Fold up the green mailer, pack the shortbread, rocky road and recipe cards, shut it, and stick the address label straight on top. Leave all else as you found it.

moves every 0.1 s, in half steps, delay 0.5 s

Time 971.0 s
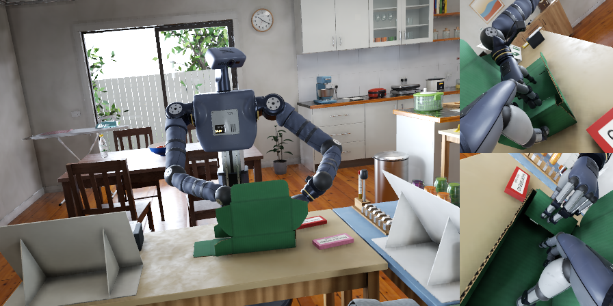C512 R508659586499600499600501496069t515491624i515607623m506544574r490540566l479539559e430602640 L538648594477597498597523508038t515481624i523429625m506427625r490460566l479461559e603594664

Rt498517503i501504498 L503534497t500488498m500504499r500501499
Rt499518503i501503498 L505540497t501487498i499504500l500500499
L505546497t501486497i499504499m500503499r500501500l501499498
Ri502502498 L505546497t501485497i499504499r500501500
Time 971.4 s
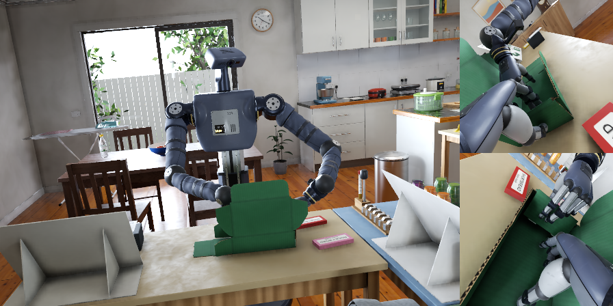C512 R508659586499600499600501495069t515491624i514607623m506544574r490540566l479539559e430602640 L539651594473596497596527507031t515477624i523432625m506431624r490458562l479460557e602596665

L507546498507498503500t501486497i500503499m500501500r500501500l501499498
Rt501517503i502502499 Lt500488498i500501500m500500501r500501499l500499498
Ri502501499 Lt500490499m500499501
Rt501516503i502501499 Lt500491499i500499500m500498501
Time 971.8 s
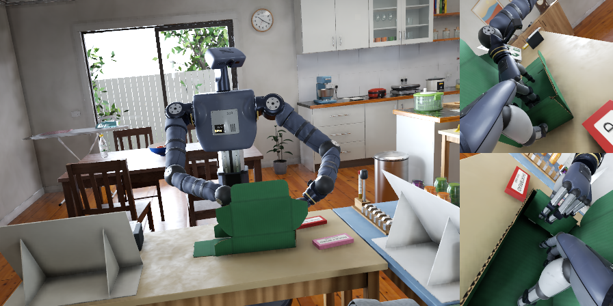C512 R508659586499600499600501495068t514492624i514607623m506544574r490540566l479539559e430602640 L539651594474596495596526506027t515477624i523436624m506435623r490456558l478460555e601596665

Lt500491499r500501499l500500499
Ri502501499 Lt500491499r500501499
Ri502501499
Rt502516502i503500499 Lt500489498i500502500
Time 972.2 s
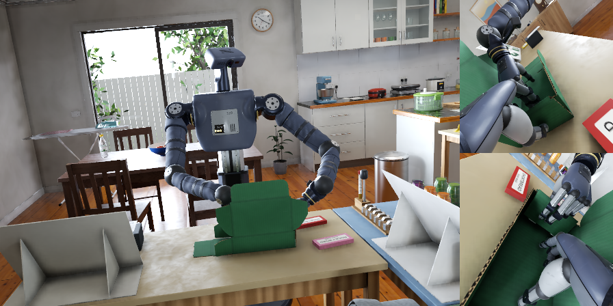C512 R508659586499600499600501495068t514492624i514607623m506544574r490540566l479539559e430602640 L538652594475597494597525505027t516479624i523436624m506436623r490455557l478459552e601596665

L511540499510498503500t501485497i500504499m500502499
L511534493510498490500t502475494i499508498m500507498r500502501l501500501
Rt502516503i502500499 L510526488512498476500t502469491i498511497m500510496
Ri502500499 L510518488511496470500t502469491i498510497r500501501
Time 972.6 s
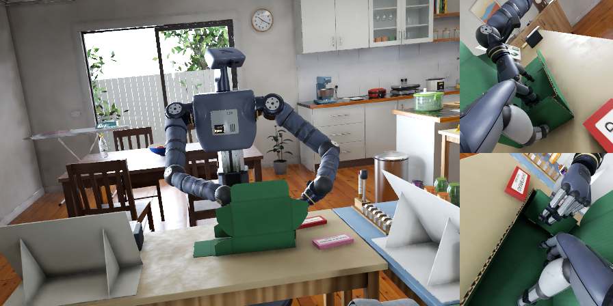C512 R508659586499600499600501495068t514492624i514607623m506544574r490540566l479539559e430602640 L538652594475597494597525505031t515480624i523434624m506434624r490455556l478459551e601596665

Ri502500499 L509512489510496472500t503469490i499511497m499509497
L509508489508496481500t503470489i499509497
L512506489508496491500t503471490i499509498m500507499l500500499
Ri501500499 L513504490t503471489i499509498m500507498r499501501
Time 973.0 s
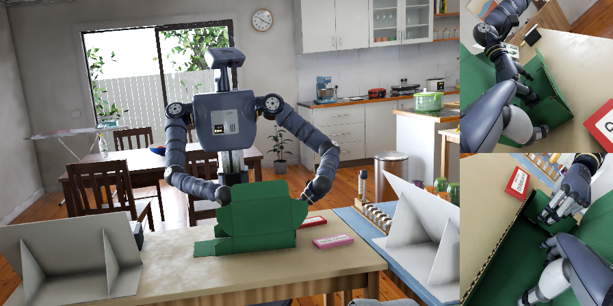C512 R508659586499600499600501495069t515492624i515606623m506544574r490540566l479539559e430602640 L538653594483598496598517505026t516478624i523437624m506437623r490456555l478459551e601595662

Rt500517503i501500499 L513502490i499510497m500508497
Ri501500499 L512500492503498505500t502471488i499511496m499509496r500501500
Ri501500499 L510496490502496507500t502471488i499511496m499509497
Ri501500499 L509494492504496508500t502471488i498511496
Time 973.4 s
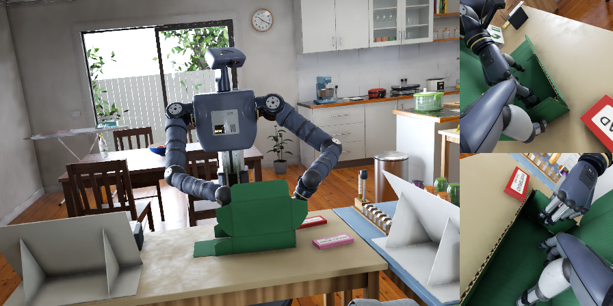C512 R508659586499600499600501495069t516491624i516605624m506544574r490540566l479539559e430602640 L540653594504600498600496507011t516470623i522444622m505444621r490456555l478459552e601592659

Rt499518503i500500499 L508490491502496510500m500509496
Ri500500499 L506488492
Ri500500499 L505486491i498512495m500510494
Lt502472488i498515494m500513493
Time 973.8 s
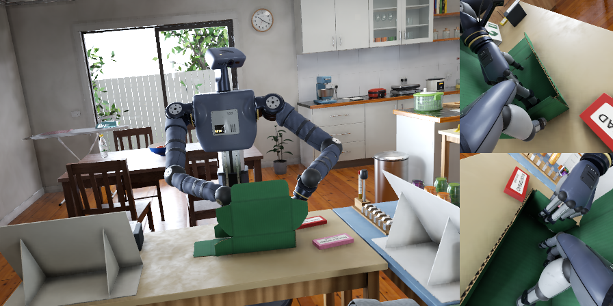C512 R508659586499600499600501495069t516491624i516605624m506544574r490540566l479539559e430602640 L541653593504600499600496506006t516467624i523446623m506446622r490456556l478459551e602592659

Ri500500499
Rt498517503 L502490494
Ri501500499
Rt498516503i501500499
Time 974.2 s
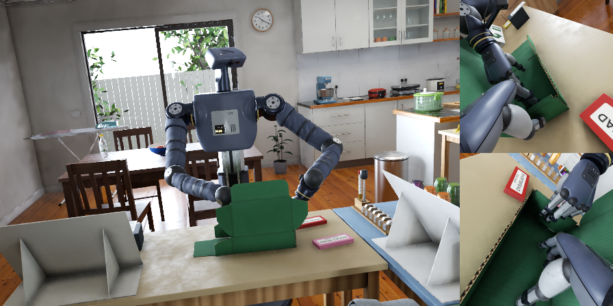C512 R508659586499600499600501495069t516491624i515605624m506544574r490540566l479539559e430602640 L541652593501600500600499507004t515465623i522446624m506445624r490456556l478459551e602592659

Ri501500499
Rt497516503i501501499 L502494494t502474489i496512494m496511494
Ri501501499 L505504497500500510500t502478492i497510496m496509496
Ri501501499 L508514499499500520500t502481494
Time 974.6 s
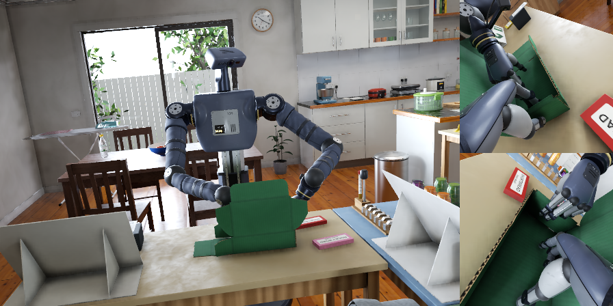C512 R508659586500600499600500495069t516491624i515605624m506544574r490540566l479539559e430602640 L541651593500600500600500508003t516465624i524447625m509446624r490457556l478459551e602592659

Ri501501499 L512522502500500523500t502483494i498508496m499508496e503508518
Ri501501499 L513532503499500520500t502483494i498507497m500506496
Ri501501499 L513534503503500512500t501483494i499505498m500504498
Lt501483495i499504499m500503499
L510534503506498502500t500484495r500501499
Ri502500499 Li499504498m499503498
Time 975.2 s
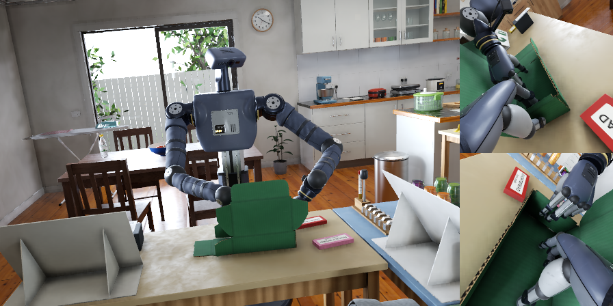C512 R508659586499600499600501495069t515491624i515605624m506544574r490540566l479539559e430602640 L541652593491600498599509507004t516466625i524448625m506447624r490456556l478459551e603593662

Ri502500499 Lt500485495
Ri502500499 L510534503t500489497i500503499m500502499r500501499
Ri502500499 Lt500496499i500501500m500501500r500501500
Lt500501500i500499500m501499500r500500501
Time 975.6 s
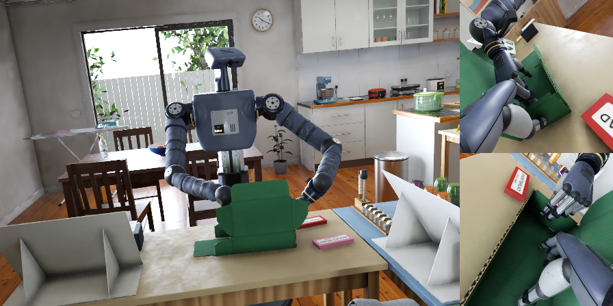C512 R508659586499600499600501495068t514492624i514606623m506544574r490540566l479539559e430602640 L541652593484599496599516505005t516467624i523448625m506447624r490455557l478459551e603593663

Rt500514503 Lt500502500i500498500m500498500r500500501
Lt500503500i500497500m500497500r500500501
Ri503500500 Lt500504500i500496500m500496500r500501500
Lt500509500i500488500m500487500r500501502l501502502
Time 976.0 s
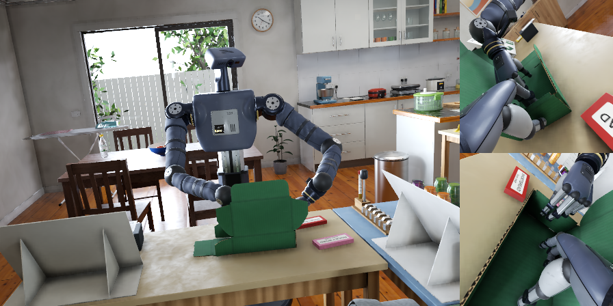C512 R508659586499600499600501495068t514492624i514606623m506544574r490540566l479539559e430602640 L541652593484599496598516506006t516468624i523447625m506446624r490455557l478459551e603593663

Lt499506500i500486500m500486500r500503505l501502505
Lt499502499i499487499m500489500r500506507l500501504
Rt500513502 Lt499498500m500498501r500504508l500500506
Li500501500r500502508l500500504
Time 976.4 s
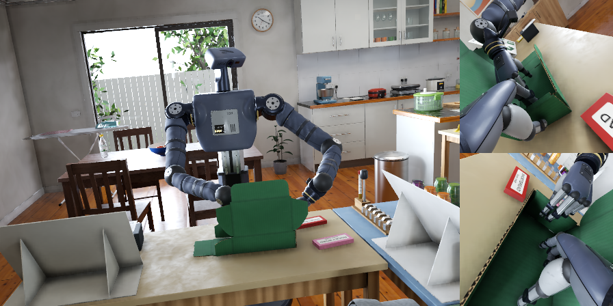C512 R508659586499600499600501495068t514492624i515606623m506544574r490540566l479539559e430602640 L541652593483598495598517506014t516471625i524443625m506442625r490455557l478459551e603594663

Lr500501508l501500504
Ri502500499 Li501504501m500502500r500501508
Ri502500499 Lr500501509
Ri502500499 Lr500501510
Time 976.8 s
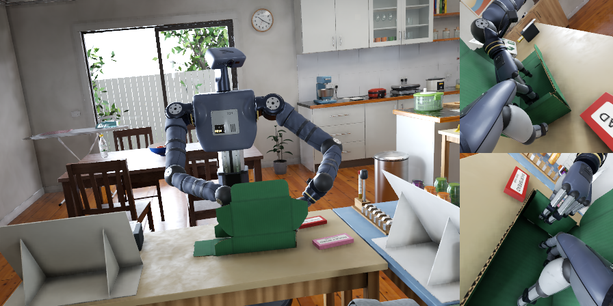C512 R508659586499600499600501495068t514492624i515606624m506544574r490540566l479539559e430602640 L541652593483598495598518506033t515476624i523428624m507429625r490459560l478461555e603593663

Ri502500499
Ri502500499 Lr500500509
Rt501515503
Ri502500499 Lm500502499
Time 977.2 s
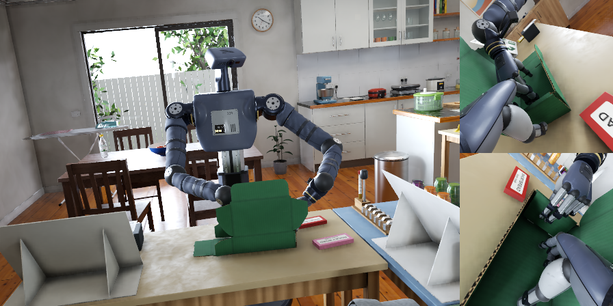C512 R508659586499600499600501495069t514491624i515605624m506544574r490540566l479539559e430602640 L542652593482598495598518507029t515475625i524431625m507430626r490460564l479461559e603593664

Ri502500499
Ri502500499 Lr500499506
Rt501514503i502500499 Lm499501499
Lt500495500i500505500m500501500r500499502
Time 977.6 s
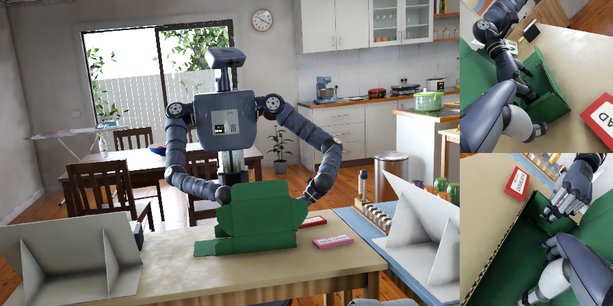C512 R508659586499600499600501495069t514491624i515605624m506544574r490540566l479539559e430602640 L542651593482598494598518507029t515475625i524431626m507431626r490461567l479461559e604593664

Lt500494500m499500500r500498500
Lt500494500i500501500m500500501r500499499
Lt500495499m500499500
Lt500495500
Lt500496500
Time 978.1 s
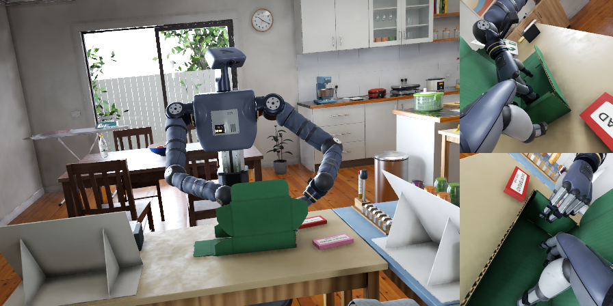C512 R508659586499600499600501495069t514491624i515605624m506544574r490540566l479539559e430602640 L542651593482598494598519507028t515475625i524431626m506431625r490461567l479461559e604593664

Lt500497499i499503499m500502499
Lt501490496i499507498m500506498r500500501l500500498
Ri503500499 Lt502482493i499511497m500510497r500499498
Ri503501499 Lt502481492i499510497r500499498l501500497
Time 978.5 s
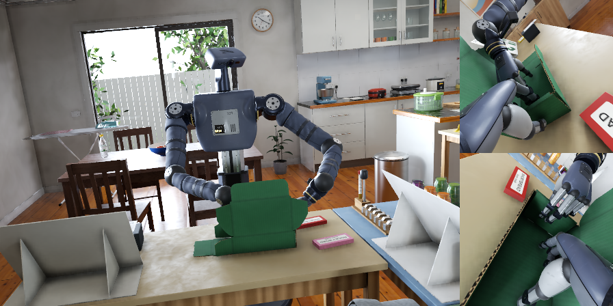C512 R508659586499600499600501495068t515491624i515605624m506544574r490540566l479539559e430602640 L542652593482598495598518507021t515468625i524433626m506431626r490460563l479461559e603593664

Rt502513503i503501499 Lt502481493i499509498m500506498r500499498
Ri502500499 L506532502r500499498l501499498
Ri502500499 Ll500500498
Ri502500499 Ll500500498
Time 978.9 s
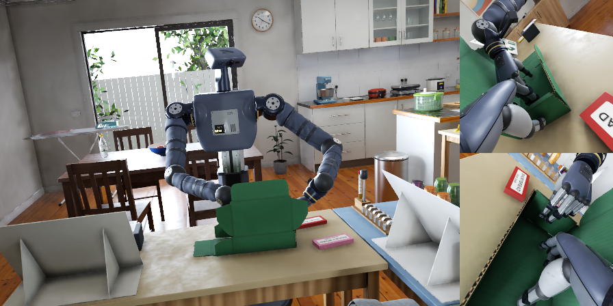C512 R508659586499600499600501495068t515491624i515605624m506544574r490540566l479539559e430602640 L542652593482598495598518507017t515466624i524435625m506433624r490459562l479460559e603593664

Ri502500499 Lr500501499l500500498
Ri502500499
Ri502500499 Ll500499498
Rt501513502i502500499
hold
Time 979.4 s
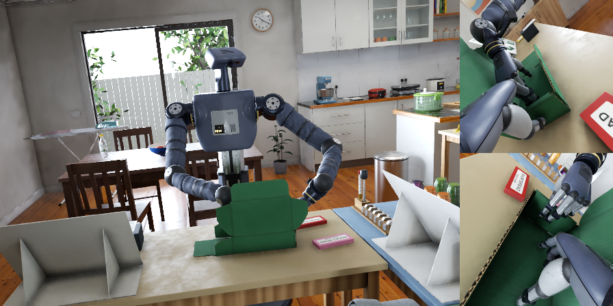C512 R508659586499600499600501495068t515491624i515606624m506544574r490540566l479539559e430602640 L542652593483598496598517506014t515466624i524437625m506437623r490455559l479460555e603594663

Ri501500499
Ri501500499 Ll500499499
Ri501500499
hold
Rt501514503i502500499 Lt503477491i498510497m499507498
Ri502500499 L506526502507500498500t504473489i498512496m499509497
